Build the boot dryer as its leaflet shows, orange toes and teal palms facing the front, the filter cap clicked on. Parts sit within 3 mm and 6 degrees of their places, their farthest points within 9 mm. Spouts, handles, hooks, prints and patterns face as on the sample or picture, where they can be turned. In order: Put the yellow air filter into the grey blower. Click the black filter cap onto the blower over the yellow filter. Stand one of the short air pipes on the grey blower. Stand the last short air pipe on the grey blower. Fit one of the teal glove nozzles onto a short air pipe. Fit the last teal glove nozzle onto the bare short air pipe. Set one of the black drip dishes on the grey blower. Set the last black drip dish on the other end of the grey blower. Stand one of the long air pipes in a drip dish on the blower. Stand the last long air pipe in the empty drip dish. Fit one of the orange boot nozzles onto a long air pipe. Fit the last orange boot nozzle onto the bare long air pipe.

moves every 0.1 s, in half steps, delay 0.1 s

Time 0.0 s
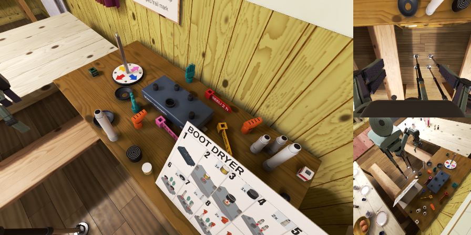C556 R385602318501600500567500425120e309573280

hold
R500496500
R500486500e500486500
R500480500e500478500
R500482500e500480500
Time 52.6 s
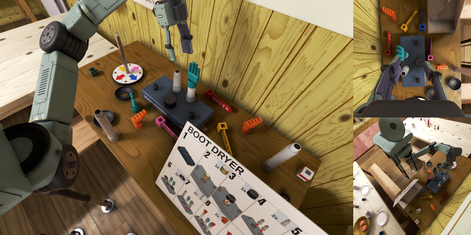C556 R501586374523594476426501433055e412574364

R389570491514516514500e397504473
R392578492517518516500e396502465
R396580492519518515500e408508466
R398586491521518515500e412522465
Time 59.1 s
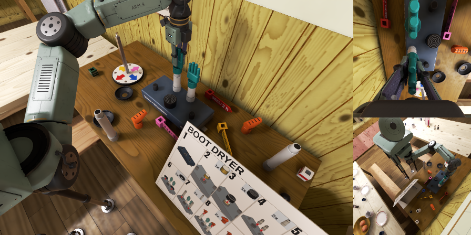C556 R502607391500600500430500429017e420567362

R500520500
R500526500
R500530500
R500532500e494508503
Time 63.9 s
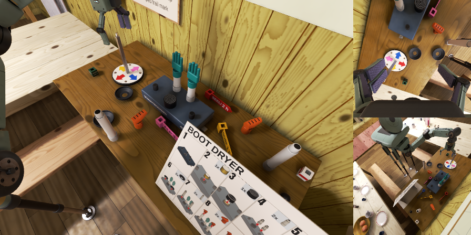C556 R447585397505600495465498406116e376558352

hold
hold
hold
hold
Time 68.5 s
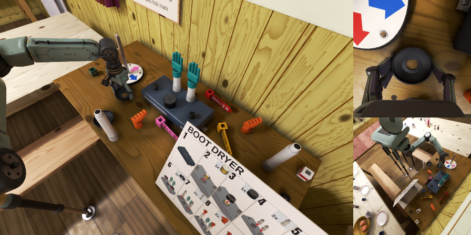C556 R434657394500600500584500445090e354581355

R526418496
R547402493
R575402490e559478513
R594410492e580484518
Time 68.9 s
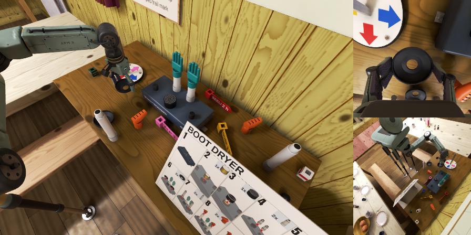C556 R441642393500600500584500445090e357576355

R610430493e602486521
R619452496e612486515
R615484497502500500500
R597512497
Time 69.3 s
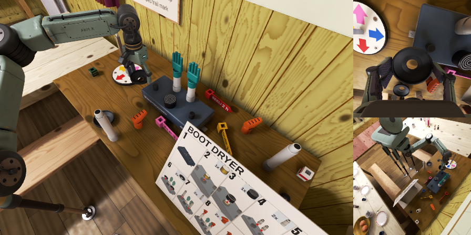C556 R463628392500600499584500445090e377573359

R569528500
R540528500
R516518500
hold
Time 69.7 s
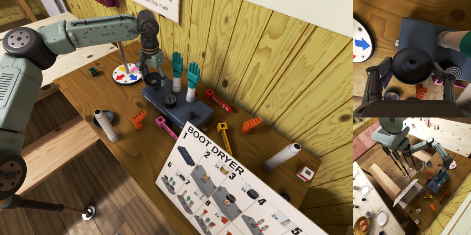C556 R476633391500600500584500445090e391577361

hold
hold
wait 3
R500508500
R500518500
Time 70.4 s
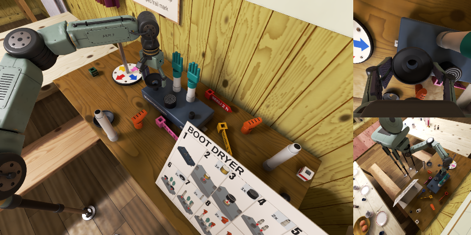C556 R476634391500600500584500445090e391577361

R500524500498500500500
R500522500e502504502
R500518500
R500516500
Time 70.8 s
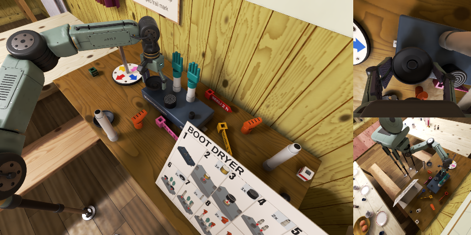C556 R476638391500600499584500445090e391579361

R500518500
R500520500
R500520500
R500516500
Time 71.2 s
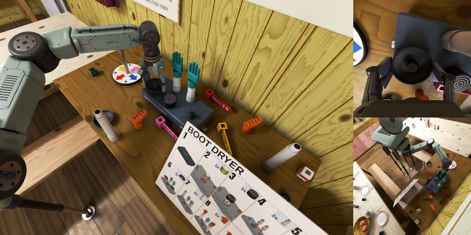C556 R476642391500600499584500445090e391580362

R500510500
hold
hold
R500500500500500500520
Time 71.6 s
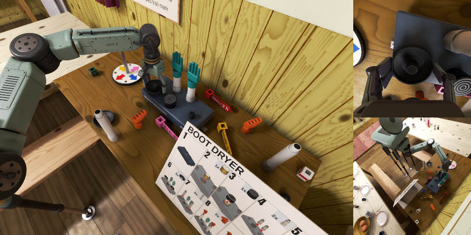C556 R476644391500600500584500445090e391581362

hold
hold
hold
hold
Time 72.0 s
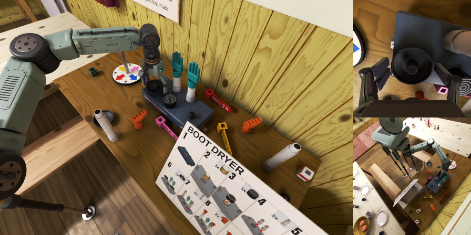C556 R476644391500600500584500445107e391581362

hold
R500496500500500500506
R500476500
R496454499
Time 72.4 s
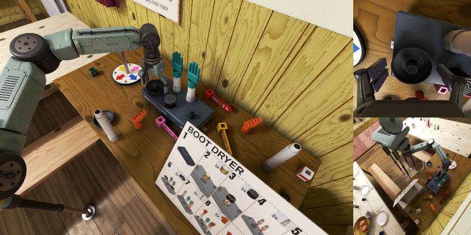C556 R476643391500600500584500445113e391581362

R480442491500498500500e480466491
R457446480e456462489
R426462467500496500500e419466486
R402482454500496500500e392476482
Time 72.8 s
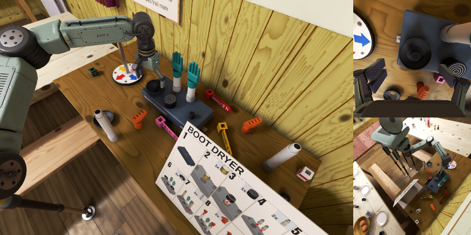C556 R470632388500600500584500446116e387575360

R391502446498494500500e380506484
R388516440498494500500e378526482
R385528437498492500500e376526472
R386534432498492500500e382514459
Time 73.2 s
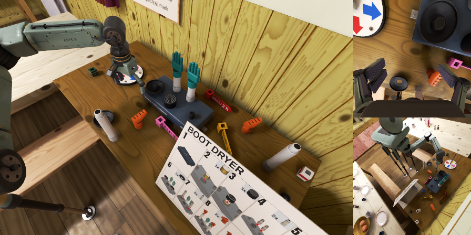C556 R448633377501600500586500450116e363575357

R390540430498492502500e389514452
R398544431498492502500e399516449
R412548430e409518449
R431548436498496500500e431518456
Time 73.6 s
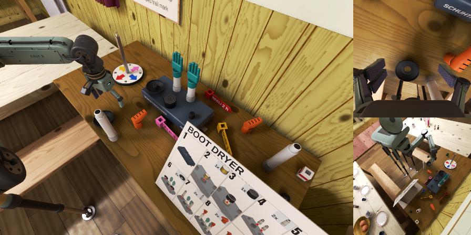C556 R427641363501600501589500455116e340578347

R454542450498496500500
R475532467
R490518485
hold
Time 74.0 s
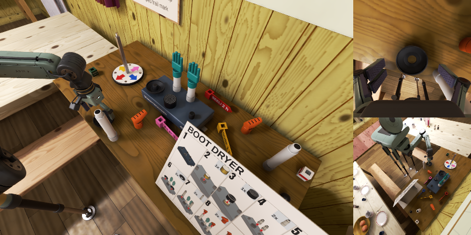C556 R418649354501600500590499457116e329581340

hold
hold
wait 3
R500512498
R500528498500500502500
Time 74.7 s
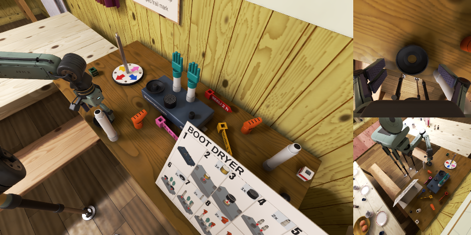C556 R418649354500600500590500457116e329582340

R500538498
R500540498
R500534498
R500522500
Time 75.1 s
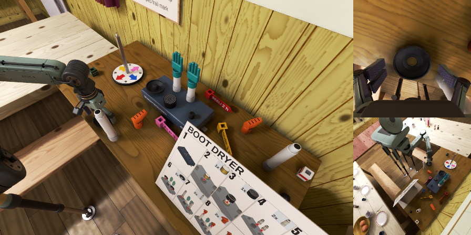C556 R418656354499600500590500457116e329585342

R500510500
hold
R500500500
R500500500500500500470
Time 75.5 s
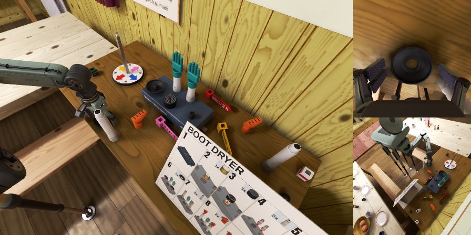C556 R418659354500600500590500457116e329586342

hold
R500500500
hold
hold
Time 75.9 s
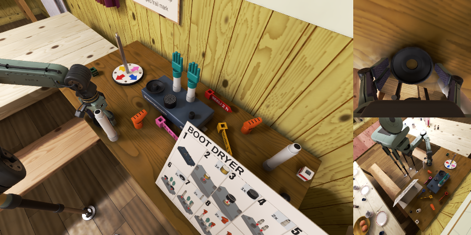C556 R418659354500600500590500457101e329586342

hold
hold
hold
R500500500500500500495
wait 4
R503482508e500486498
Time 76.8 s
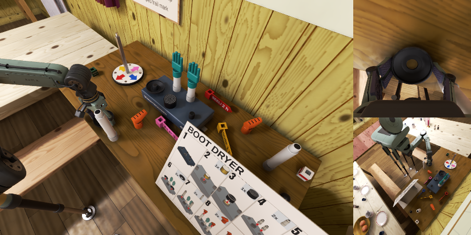C556 R418659354499600500590500457090e329586342

R509460517500502500500e508476501
R527440534500506500500e528470514
R550432547500510500500
R575430551500512500500
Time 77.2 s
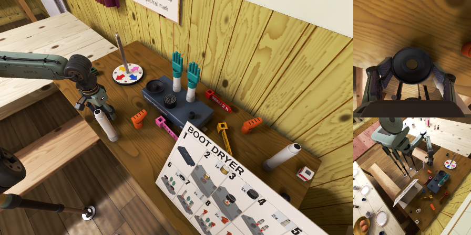C556 R422650359500600500589500454090e332583343

R592434543500514500500
R605440526502514500500e598472546
R614444517502516498500e607472540
R616454503502516498500e608476534
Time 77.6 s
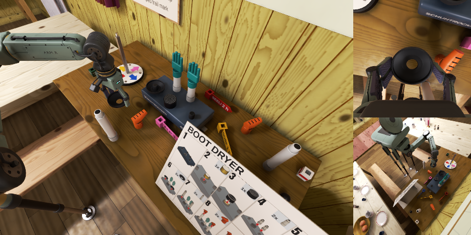C556 R441637366499600500584500446090e349578352

R616460494500516498500e611482527
R619464484500514500500e614484521
R618470478502514500500e613488513
R619474472502514498500e614490507
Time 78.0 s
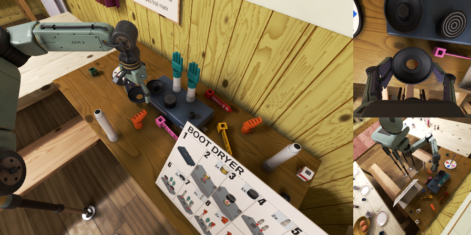C556 R469628364499600500577500436090e379573359

R616478466502514498500e613494499
R617484460500512498500e616496492
R619492458502510500500e617500484
R619502458502508500500e618506478
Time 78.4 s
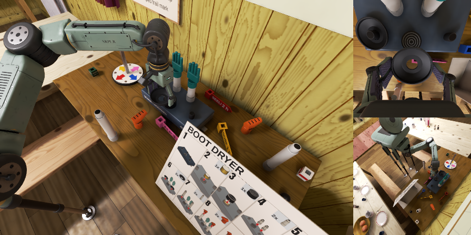C556 R489624357499600499571500430090e397572358

R613514460502508498500e611516475
R603530470502506498500e597520473
R582542483502504498500
R556542494
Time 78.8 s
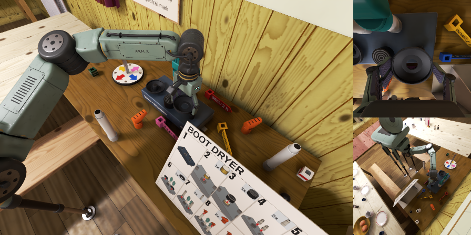C556 R512628350499600500568501426090e420574353

R533532501500502498500
R513516504
hold
hold
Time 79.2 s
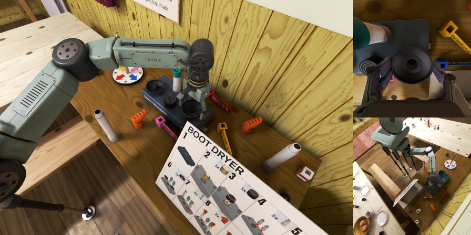C556 R518633350500600500567500426090e428578351

hold
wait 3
R500512500500500502500
R500524500
R502528500
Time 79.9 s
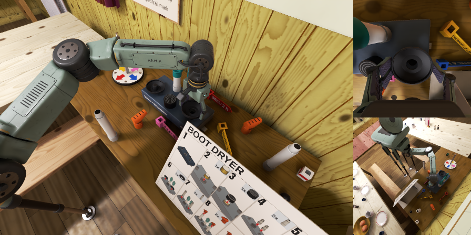C556 R518635350499600500567501426090e428579351

R500522500
R500518500
R500518500
R500518500
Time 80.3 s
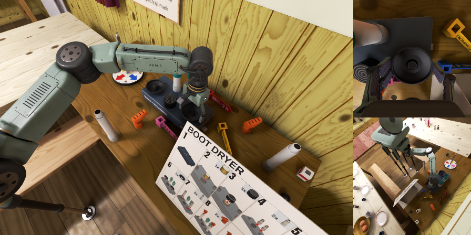C556 R518639349499600500567501426090e428581352

R500518500
R500518500e500500500
R500518500
hold
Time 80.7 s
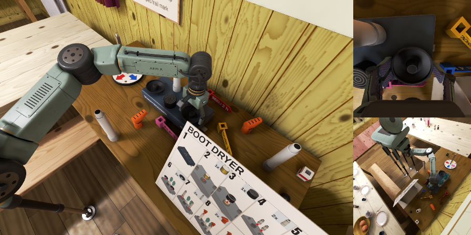C556 R518643350499600500567501426090e428583352

hold
hold
R500502500500500500520
hold
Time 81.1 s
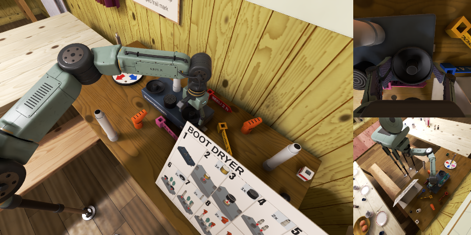C556 R518644349499600500567501426091e428583352

hold
hold
hold
hold
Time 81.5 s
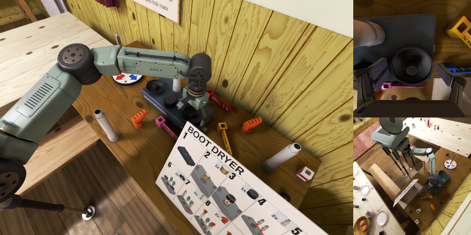C556 R518644349499600500567501426110e428583352

R500488500
R500468500
R491446497502500500460
R474432492500500500460
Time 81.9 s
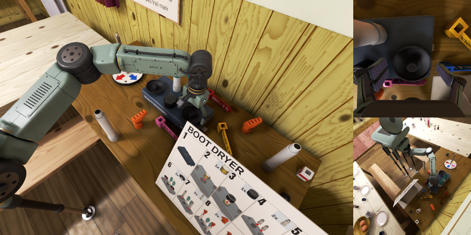C556 R518640349499600500567501426110e428582352

R449426486500500500460e455452507
R426426481500500500461
R408430478
R395436478
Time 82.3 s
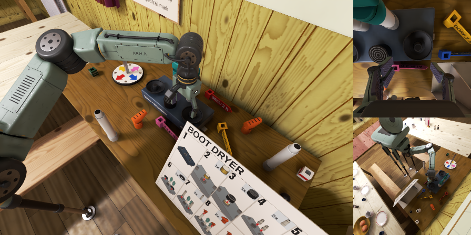C556 R506625346500600501567501426083e419573353

R393444478
R389448475e405490515
R389452476e407502514
R387458479e404498507
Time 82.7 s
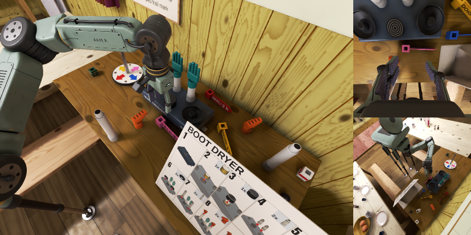C556 R484613341500600502567501426065e399567356

R384460479e398490497
R385464477e398492491
R381468478e395500488
R381476478e391498478
